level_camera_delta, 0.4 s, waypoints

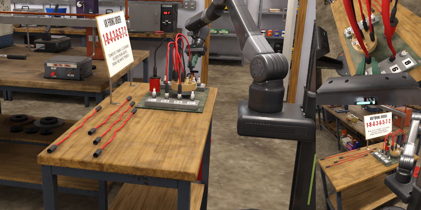R 185 426 2073, -27 74 -61, -83 15 54, 16. Base. Camera 576, 0 30 95, 100 -2 0

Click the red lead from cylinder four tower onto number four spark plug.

R488528528500486520484 B500500500
